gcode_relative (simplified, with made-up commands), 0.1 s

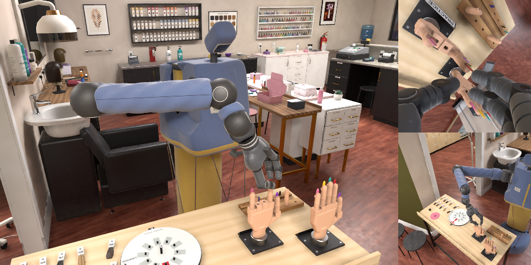R 737 -213 265, 3 54 -84, -50 74 45, 15, tips 0 -19 176, 15 19 177, -15 18 178. Base. Camera 1357 -831 767, -81 45 -36, 50 87 -2

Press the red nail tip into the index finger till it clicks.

G91 G1 X0.4 Y-0.1 Z-2.9 A0.0 B0.0 C0.0 S13.8
M100 (index) 0.0 -0.7 0.9
